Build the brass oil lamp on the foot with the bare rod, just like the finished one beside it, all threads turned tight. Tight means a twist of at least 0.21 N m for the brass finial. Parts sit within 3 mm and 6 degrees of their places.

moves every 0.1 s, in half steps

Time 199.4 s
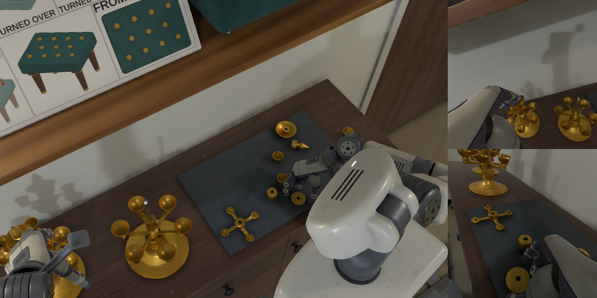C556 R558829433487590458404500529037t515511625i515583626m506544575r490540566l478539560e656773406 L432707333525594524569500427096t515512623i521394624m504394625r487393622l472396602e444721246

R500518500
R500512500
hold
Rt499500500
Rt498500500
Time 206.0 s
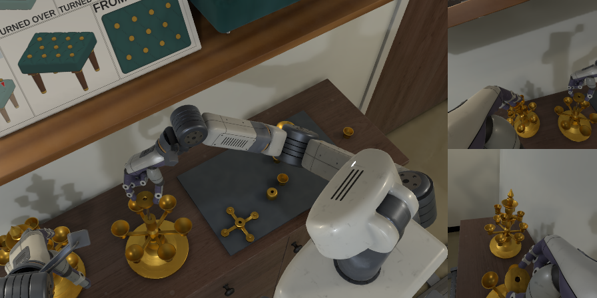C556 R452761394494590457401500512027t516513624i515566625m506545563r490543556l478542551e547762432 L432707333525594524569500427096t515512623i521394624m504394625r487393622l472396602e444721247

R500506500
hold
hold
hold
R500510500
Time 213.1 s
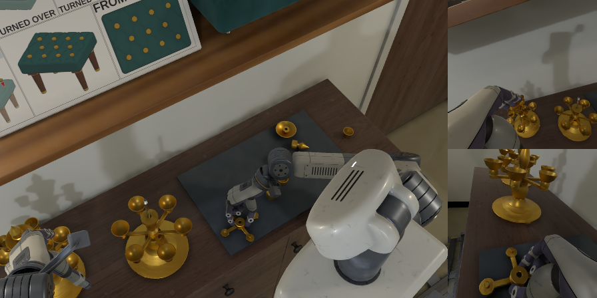C556 R513831412498590456400500504015t516525624i515565626m506544574r490540566l479539560e620784428 L432707333525594524569500427096t515512623i521394624m504394625r487393622l472396602e444721247

Rt503532488i506470486r500500497
R502498499t503534487i506468485m500500497r500500497l501500497
R502488499m500500497r500500497
R498470501t502530489i505472488m500500497r500500497l501501497
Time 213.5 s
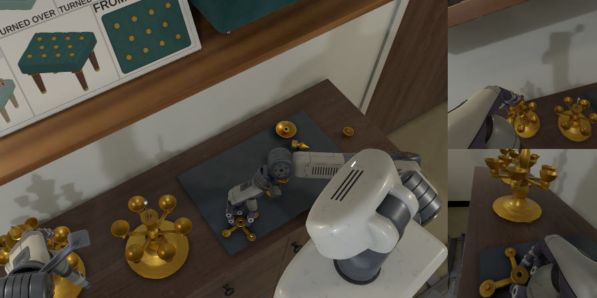C556 R513830412498590456400500504013t515526624i515564625m506544570r490540562l479539556e620784428 L432707333525594524569500427096t515512623i521394624m504394625r487393622l472396602e444721247

R490444503t503525492i504476491m500500497r500500497
R476426505t504529490i505473489m500500497r500500497l500500498
R456418510t506532488i505470486m500500497r500500497l500500498
R436414515t505533487i506468485m500500497l500500498
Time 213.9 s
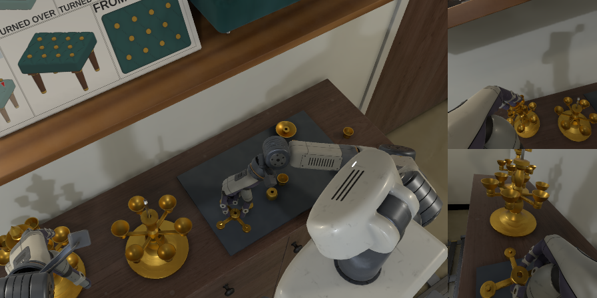C556 R507817413498590456400500504013t514526624i515564625m507544567r490540559l479540553e616782432 L432707333525594524569500427096t515512623i521394624m504394625r487393622l472396602e444721247

R426414517m500500497r500501498l500501498
R422416517t506533487m500500497
R420414518m500501498l500501499
R421416516r499501499l500501499
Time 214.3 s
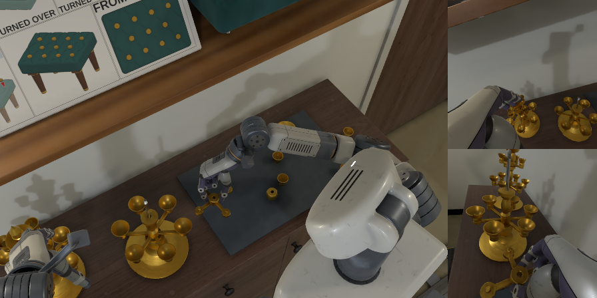C556 R492800417498590456400500504013t514527624i517564625m507545563r490541557l479541552e599780437 L432707333525594524569500427096t515512623i521394624m504394625r487393622l472396602e444721247

R422414513
R423416506
R426416498501500502500t506533487r500502499
R429416485e415456512
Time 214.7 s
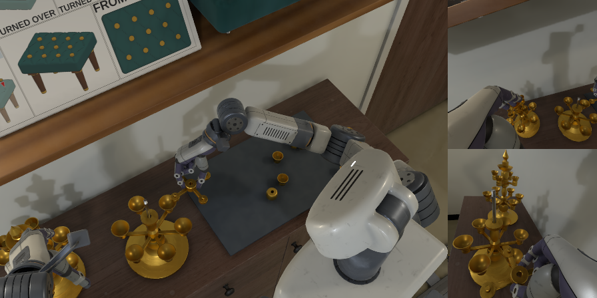C556 R477784418498590456400500504013t515527624i517564625m507545563r490542556l478541551e580774440 L432707333525594523569500427096t515512623i521394624m504394625r487393622l472396602e444721247

R433418472
R436420459
R438422450
R441422442
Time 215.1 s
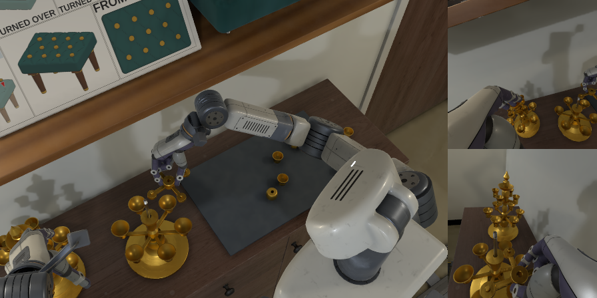C556 R465769410498590456400500504013t515527624i517564625m507545563r490543556l478541551e564765441 L432707333525594523569500427096t515512623i521394624m504394625r487393622l472396602e443721247

R445426440
R454438449t507533487
R468454465500498500500
R482472480
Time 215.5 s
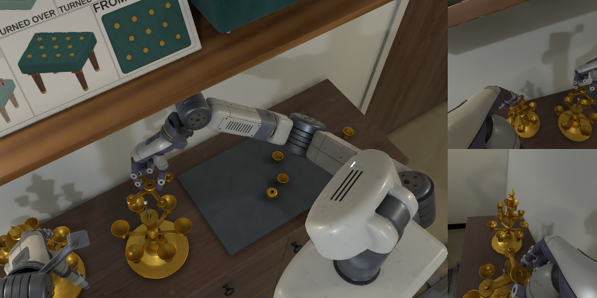C556 R456758400499590456400500503013t517527624i516564625m507545563r490543556l478541551e551758437 L432707333525594524569500427096t515512623i521394624m504394625r487393622l472396602e444721247

hold
hold
hold
hold
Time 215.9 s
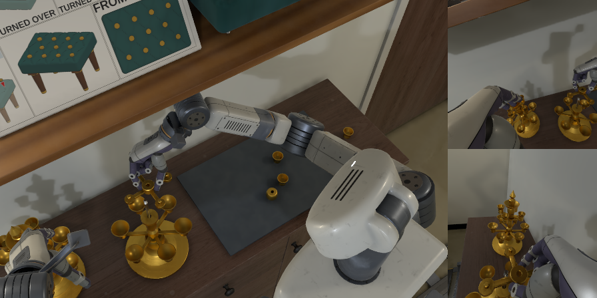C556 R456757400499590456400500503013t518527624i516564625m507545563r490543556l478541551e550757437 L432707333525594524569500427096t515512623i521394624m504394625r487393622l472396602e444721247

R498498492
R495500485
R492502473503500501500
R491504467
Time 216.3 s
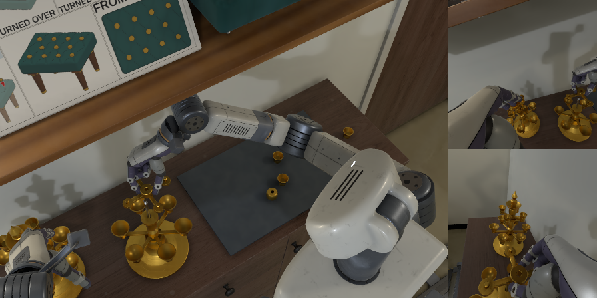C556 R455758397498590457400500503013t518527624i516564625m507545563r490543556l478541551e549757436 L432707333525594524569500427096t515512623i521394624m504394625r487393622l472396602e444721247

R492506470
R495510485
R498514496
R500514500
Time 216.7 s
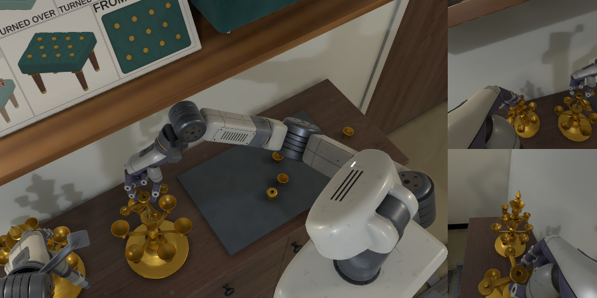C556 R454760394498590457400499503013t518527624i516564625m507545563r490543556l478541551e547758435 L432707333525594524569500427096t515512623i521394624m504394625r487393622l472396602e444721247

R501510502
R500506500
hold
hold
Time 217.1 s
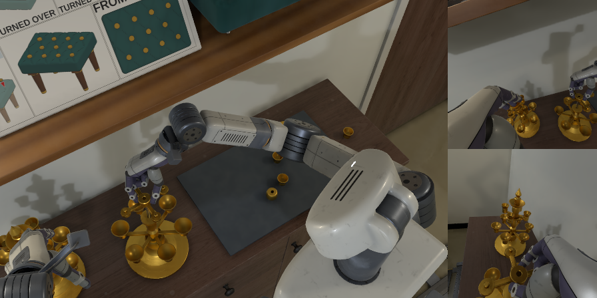C556 R454762394498590457400499503013t518527624i516564625m507545563r490543556l478541551e548759434 L432707333525594524569500427096t515512623i521394624m504394625r487393622l472396602e444721247

hold
R502510499
R502526499500502500500
R502556499500504500500
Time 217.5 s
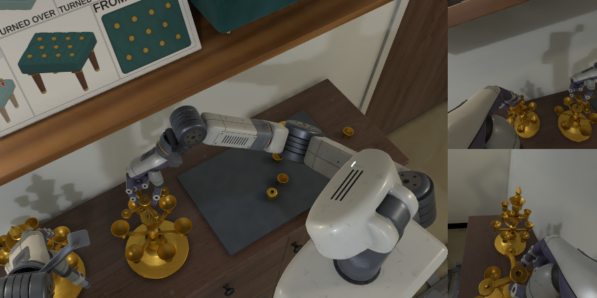C556 R454765394498590457400499504013t518527624i516564625m507545563r490543556l478541551e549761434 L432707333525594524569500427096t515512623i521394624m504394625r487393622l472396602e444721247

R500574500500506500500
R502578499500506500500
R500562500
R500540500
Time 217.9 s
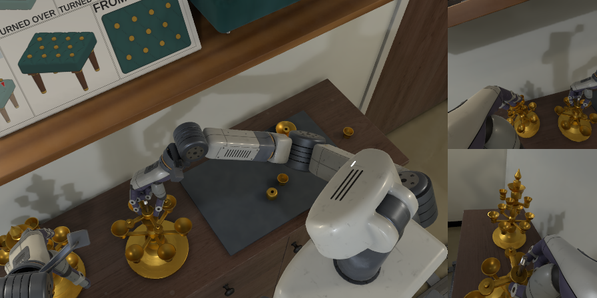C556 R454779394497590457400499507013t518527624i516564625m507545563r490543556l478541551e553768432 L432707333525594524569500427096t515512623i521394624m504394625r487393622l472396602e444721247

R500522500
hold
hold
hold
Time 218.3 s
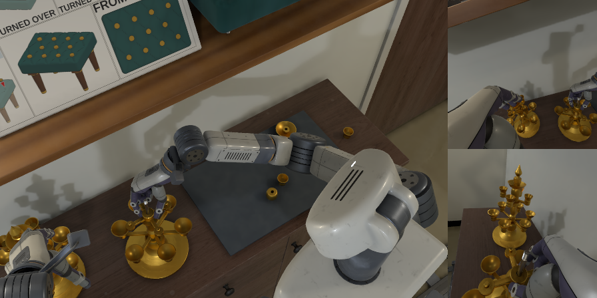C556 R454781394496590457400499507013t518527624i516564625m507545563r490543556l478541551e554770432 L432707333525594524569500427096t515512623i521394624m504394625r487393622l472396602e444721247

R500500500t502525491i503475490
Rt501509498i501491498
Rt500499500i501501500
Rt500497500i501503500
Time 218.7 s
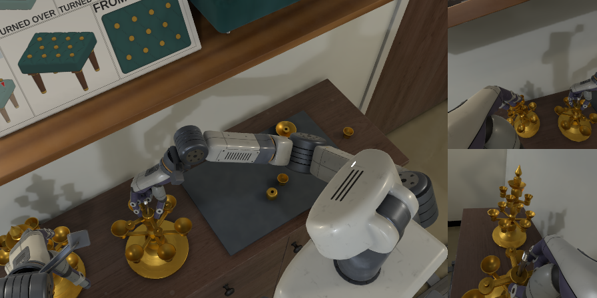C556 R454781394496590457400499507016t518525624i516566626m507545563r490543556l478541551e554770432 L432707333525594524569500427096t515512623i521394624m504394625r487393622l472396602e444721247

Rt500495500i501505500
Rt499491500i500511500m500499505r500498503l500499501
Rt498493500i499509500m500498507r500497504l500498505
Rt498497500i499505500m500498508r500499505l500499504
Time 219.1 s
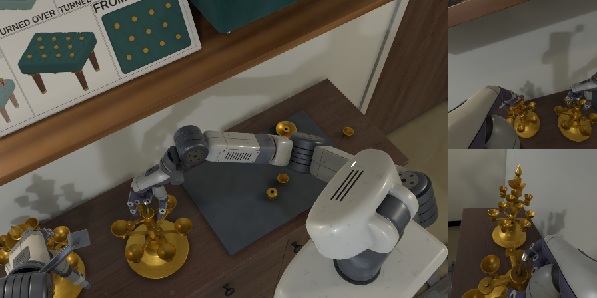C556 R454781394496590457400499507028t516517624i516576626m507543569r490541559l478540554e554770432 L432707333525594524569500427096t515512623i521394624m504394625r487393622l472396602e444721247

Rm500500506r500499503l500499503
Rr500500502l501500502
R500498500m500501502r500500502
R501488506r500500502l501500502
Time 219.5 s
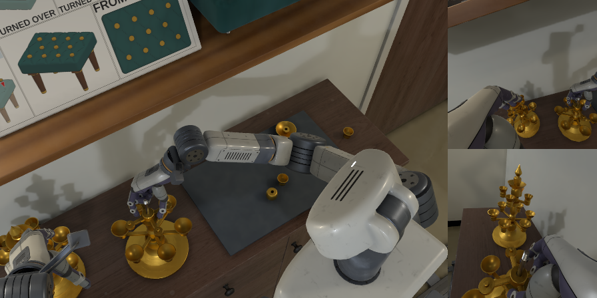C556 R454781394496590457400499507027t516517624i515576626m507544573r490541562l479540557e554770432 L432707333525594524569500427096t515512623i521394624m504394625r487393622l472396602e444721247

R506476513t500497500i500503500m500500501r500500502
R523470525r500500502l500500502
R545474534r500500502l500500502
R573488545500498500500r500500502
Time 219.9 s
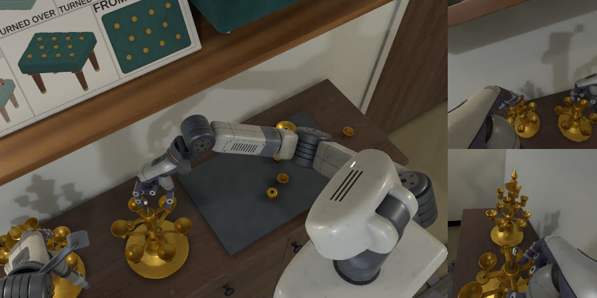C556 R459776399496590458400499507031t515515624i515579626m507544574r490541565l478539559e557768435 L432707333525594524569500427096t515512623i521394624m504394625r487393622l472396602e444721247

R592504549500496500500
R604512550500496500500
R606514549499496498500e606508531
R602518547499494498500
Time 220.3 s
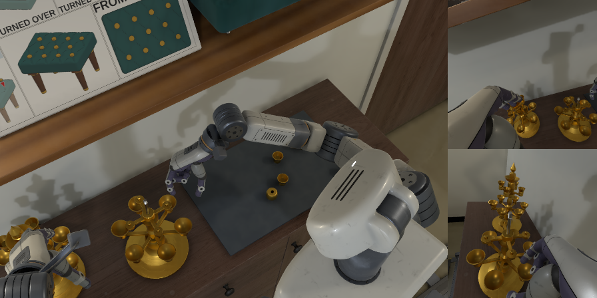C556 R479778409497590458400499504032t515515624i515579626m507544574r490541566l479539559e575771441 L432707333525594524569500427096t515512623i521394624m504394625r487393622l472396602e444721247

R600524547
R598532547497496499500
R595538546497496499500
R590546544
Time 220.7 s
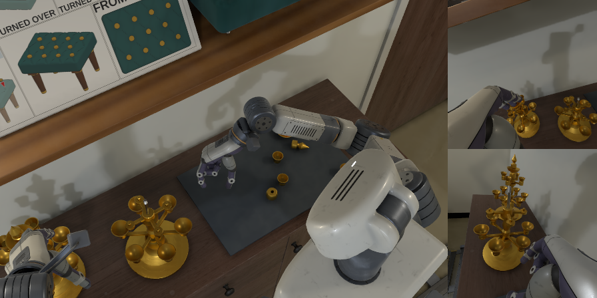C556 R498784417499590457400499502032t515515624i515579626m507544574r490541566l479539559e597772443 L432707333525594524569500427096t515512623i521394624m504394625r487393622l472396602e444721246

R589554542500494500500
R586560541
R583566540499496498500
R583568540499496498500
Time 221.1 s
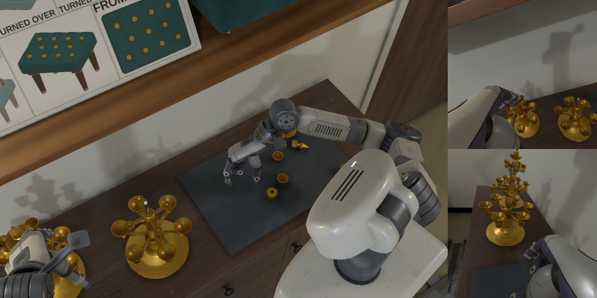C556 R515796425500590456400499499032t515515624i515579626m507544574r490541566l479539559e617771441 L432707333525594524569500427096t515512623i521394624m504394625r487393622l472396602e444721247

R582570538499496498500
R582570541500496500500
R581572539500496500500
R573572536500496500500
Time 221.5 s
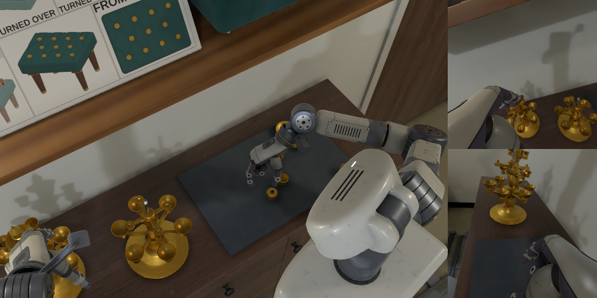C556 R531810433501590456400499496032t515515624i515579626m507544574r490541566l479539559e632768436 L432707333525594524569500427096t515512623i521394624m504394625r487393622l472396602e444721247

R559568527
R535558517
R514546507
R501528502
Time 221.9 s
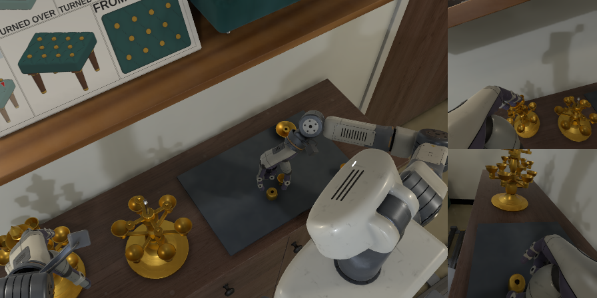C556 R537821436501590456400499496032t515515624i515579626m507544574r490541566l479539559e637768433 L432707333525594524569500427096t515512623i521394624m504394625r487393622l472396602e444721247

hold
hold
hold
R502510499499498498500
R502520499
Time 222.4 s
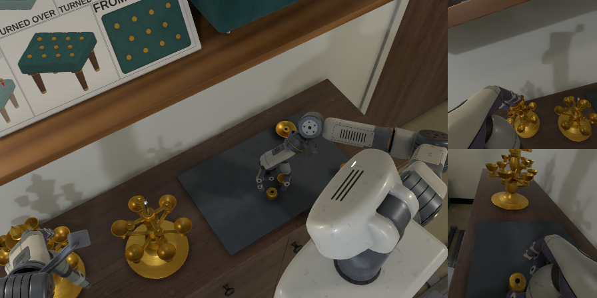C556 R537822436502590456400500495032t515515624i515579626m507544574r490541566l479539559e636769433 L432707333525594524569500427096t515512623i521394624m504394625r487393622l472396602e444721247

R500528500
R501530502
R500528500
R500524500
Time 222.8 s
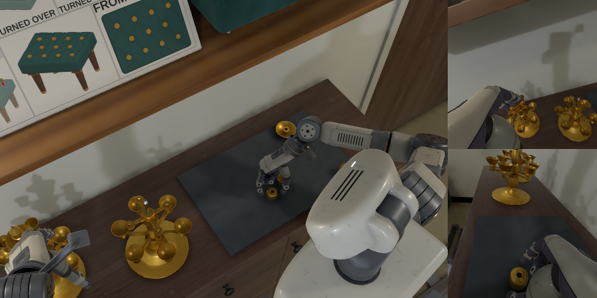C556 R538828436503590456400500495032t515515624i515579626m507544574r490541566l479539559e635771432 L432707333525594524569500427096t515512623i521394624m504394625r487393622l472396602e444721247

R500516500
R500512500
hold
hold
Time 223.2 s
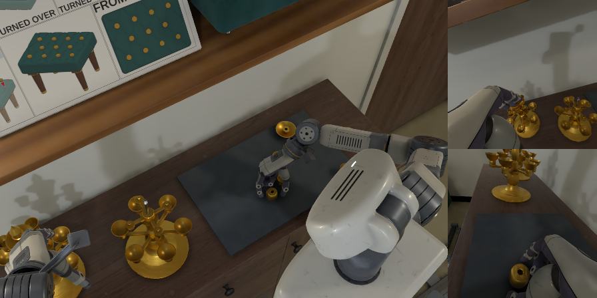C556 R538830436503590456400500495032t515515624i515579626m507544574r490541566l479539559e634772431 L432707333525594524569500427096t515512623i521394624m504394625r487393622l472396602e444721247

hold
Rt500505500i500495500
hold
Rt500505500i500495500
Rt500504500i500495500
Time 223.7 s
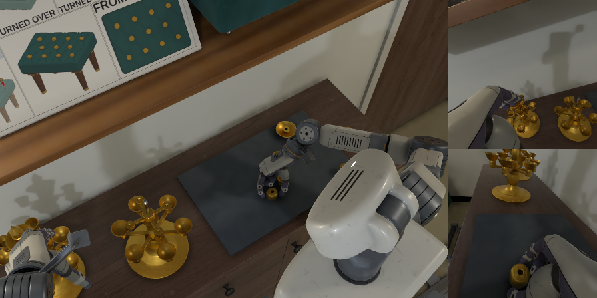C556 R538830436503590456400500495025t516519624i515574626m507544574r490541566l479539559e634772431 L432707333525594524569500427096t515512623i521394624m504394625r487393622l472396602e444721247

Rt500504500i500495500
Rt500504500i500494500
Rt499504500i499494500
Rt500503499i500495499
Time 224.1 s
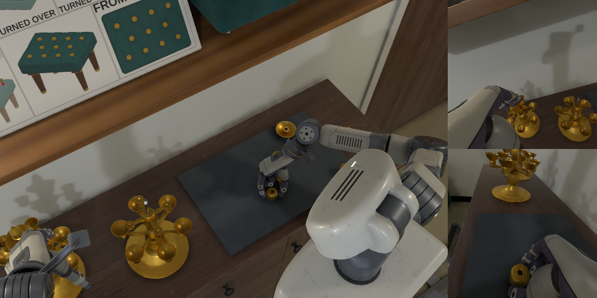C556 R538830436503590456400500495020t515522625i515570626m507544574r490541566l479539559e634772431 L432707333525594524569500427096t515512623i521394624m504394625r487393622l472396602e444721247

Rt501512497i502488496m500500498r500500498l500500498
Rt501521494i503480493m500500497r500500497
R500494500t502523494i503479493m500500497l501500497
R500480500t502523494m500500497r500500497
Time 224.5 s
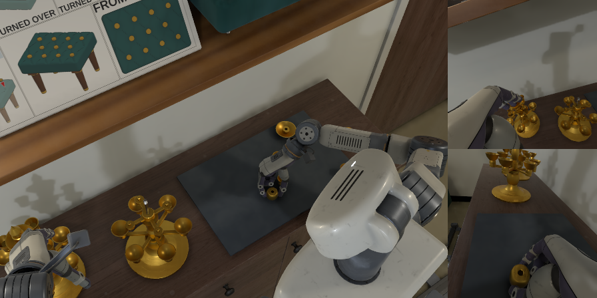C556 R538830436503590456400500495017t515523624i515568625m507544571r490541563l478539557e634772431 L432707333525594524569500427096t515512623i521394624m504394625r487393622l472396602e444721247

R495462498i503479494m500500497r500500497l501501498
R486442493m500500497l501501498
R464430486m500500497r500500497l500500498
R440426476i504478493m500500497l500500498
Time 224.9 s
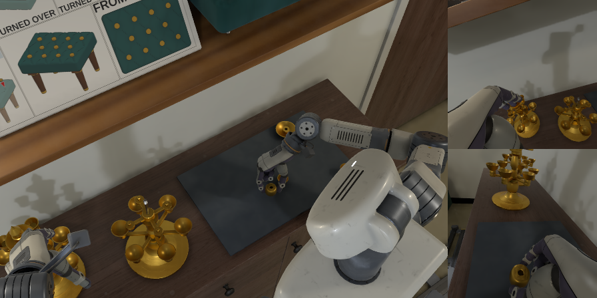C556 R535820435503590456400500495017t515524624i515568625m507544568r490541560l479540555e634770433 L432707333525594524569500427096t515512623i521394624m504394625r487393622l472396602e444721247

R419428465
R411428463m500500497r500501498l500501498
R409428462
R409428462
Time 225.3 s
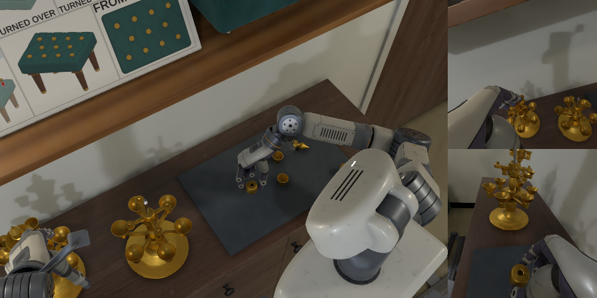C556 R518807428503590456400500495017t515524624i516568625m507544564r490541558l479541552e621773438 L432707333525594523569500427096t515512623i521394624m504394625r487393622l472396602e444721247

R408430460m500501498r499501498l500501498
R410430461
R410430461
R410428461
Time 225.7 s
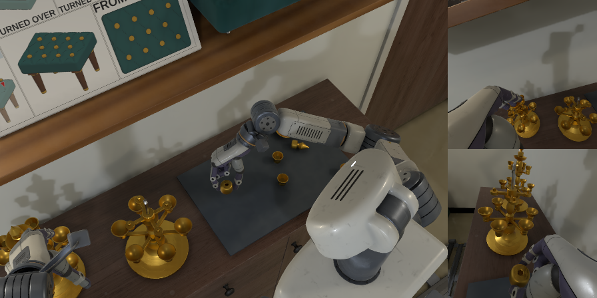C556 R500793420503590456400500495018t515524624i516568625m507545563r490542556l478542551e601774441 L432707333525594523569500427096t515512623i521394624m504394625r487393622l472396602e444721247

R410430461
R409428462
R409428462
R408428460501502502500
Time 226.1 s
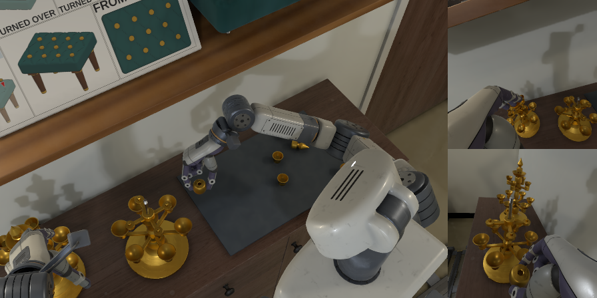C556 R483779413503590456400500494018t515524624i516568625m507545562r490542556l478542551e580770443 L432707333525594523569500427096t515512623i521394624m504394625r487393622l472396602e444721247

R410430459
R410428459
R411428463
R414432464
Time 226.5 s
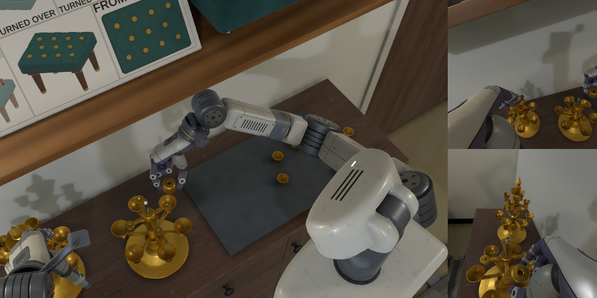C556 R465766405502590456400500495018t515524624i516568625m507545562r490542556l478542551e559762440 L432707333525594523569500427096t515512623i521394624m504394625r487393622l472396602e444721247

R427442468
R449458478
R472476487
hold
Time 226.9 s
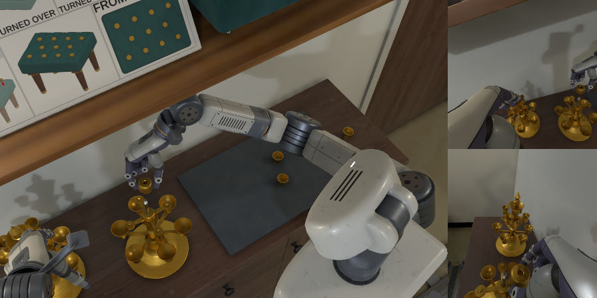C556 R454757400502590456400500495018t515524624i516568625m507545562r490542556l478542551e547755436 L432707333525594524569500427096t515512623i521394624m504394625r487393622l472396602e444721247

hold
R501500502
hold
hold
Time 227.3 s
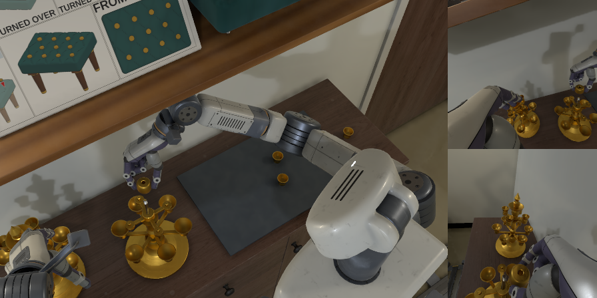C556 R453757400502590456400500495018t515524624i516568625m507545562r490542556l478542551e547754436 L432707333525594524569500427096t515512623i521394624m504394625r487393622l472396602e444721247

R501500493502500499500
R502500486
R502500472504500498500
R501502464505500497500
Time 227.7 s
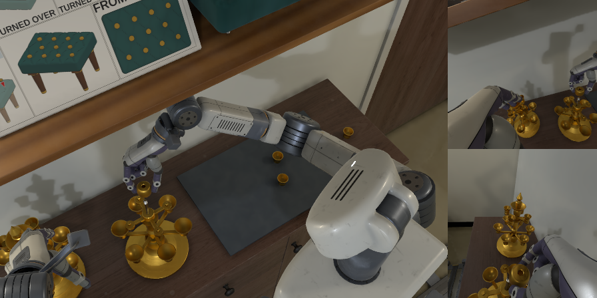C556 R454757397503590457400501495018t515524624i516568625m507545562r490542556l478542551e546754436 L432707333525594524569500427096t515512623i521394624m504394625r487393622l472396602e444721247

R501506469e492494497
R500510482
R502514495501500497500
R500514500
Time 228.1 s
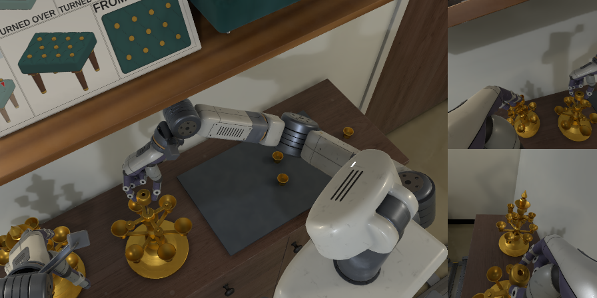C556 R454759393504591459400502495018t515524624i516568625m507545562r490542556l478542551e546754435 L432707333525594524569500427096t515512623i521394624m504394625r487393622l472396602e444721247

R500510500
R500508500
hold
hold
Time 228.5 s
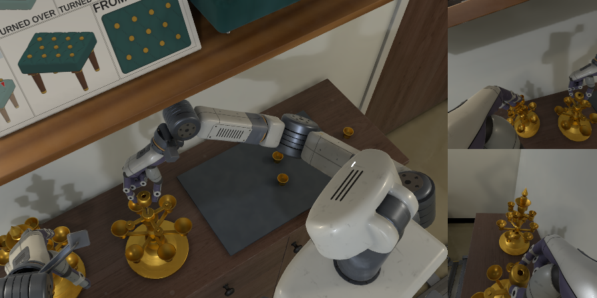C556 R454761393504591459400503495018t515524624i516568625m507545562r490542556l478542551e546755435 L432707333525594524569500427096t515512623i521394624m504394625r487393622l472396602e444721247

hold
R500510500
R500522500
R500546500
R500558500
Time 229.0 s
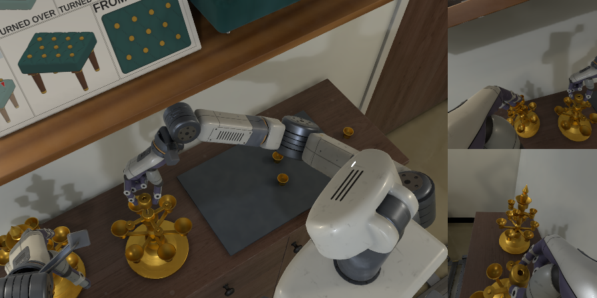C556 R454765393504591459400503495018t515524624i516568625m507545562r490542556l478542551e547758435 L432707333525594524569500427096t515512623i521394624m504394625r487393622l472396602e444721247

R500558500
R501542502t503523494r500501500
R500526500
R500512500
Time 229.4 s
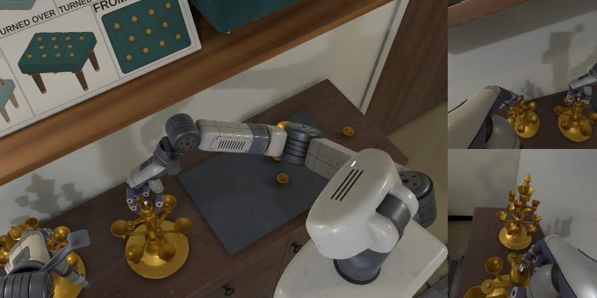C556 R454774393504591459400503495018t516524624i516568625m507545562r490543556l478542551e549763433 L432707333525594524569500427096t515512623i521394624m504394625r487393622l472396602e444721247

R500504500
hold
hold
R500502500t501512497i501489497
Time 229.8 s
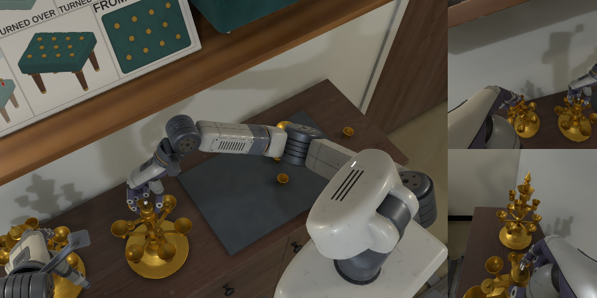C556 R454775393504591459400503495018t516524624i516568625m507545562r490543556l478542551e549763433 L432707333525594524569500427096t515512623i521394624m504394625r487393622l472396602e444721247

Rt499500500i500499500
Rt500498500i500502500
Rt500496500i500504500
Rt500492500i500510500m500499503r500499502l500499501
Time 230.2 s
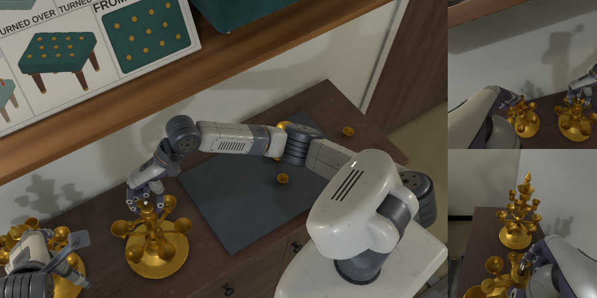C556 R454775393504591459400503495023t516520625i515571625m507545562r490543556l478542551e550763433 L432707333525594524569500427096t515512623i521394624m504394625r487393622l472396602e444721247

R500500500t499492500i500510500m500499507r500497503l501498505
Rt499495500i500506500m500498507r500498506l500499504
Rt499499500m499499507r500499504l501498504
Rm499500505r500500503l500499504
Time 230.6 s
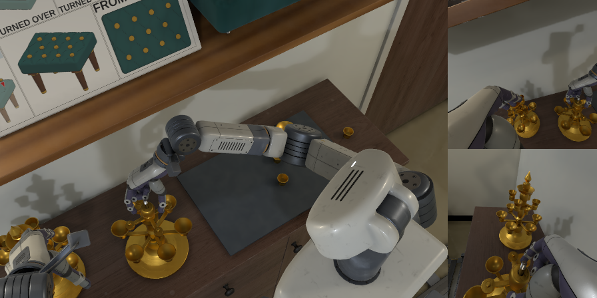C556 R454775393504591459400503495032t515514625i515579625m506543571r490540561l478539556e550763433 L432707333525594524569500427096t515512623i521394624m504394625r487393622l472396602e444721247

Rt500501500r500500502l501499504
R499496503m500501502r500500502
R499492507r500500502
R499484516r500500502l500500501
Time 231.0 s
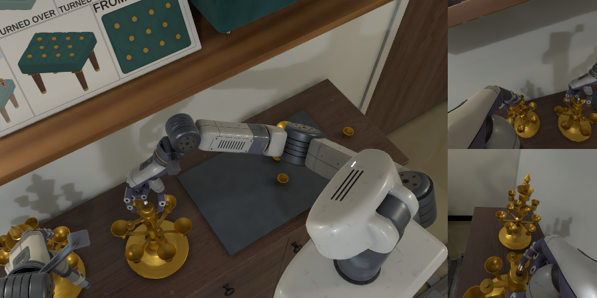C556 R454774394504591459400503495032t515514625i515579625m506544574r490540564l479539559e549762434 L432707333525594524569500427096t515512623i521394624m504394625r487393622l472396602e444721247

R500474527r500500502
R499470529r500500502
R500476524
R500486513
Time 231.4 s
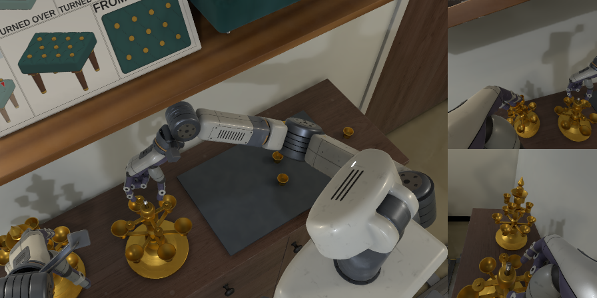C556 R454769399504591459400503495032t515514625i515579625m506544574r490540566l478539559e549759435 L432707333525594524569500427096t515512623i521394624m504394625r487393622l472396602e444721247

hold
hold
R500500500
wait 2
Rt500497501i500504501m500500505
Rt500489501i503512501m499502521
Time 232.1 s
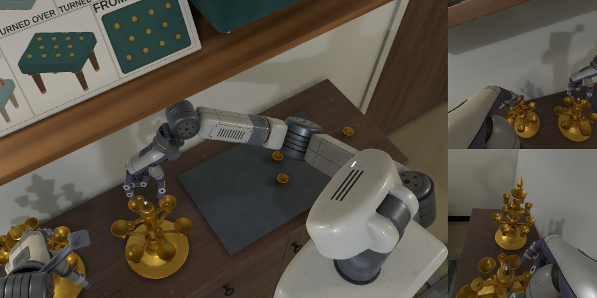C556 R453769400504591459400503495033t515514625i515580626m506544575r490540566l478539559e549759435 L432707333525594524569500427096t515512623i521394624m504394625r487393622l472396602e444721247

Rt500480500i505521500m499522542
Rt500478498i506521498m500555544
Rt500484497i506512498m501554529
Ri504507498m501537510
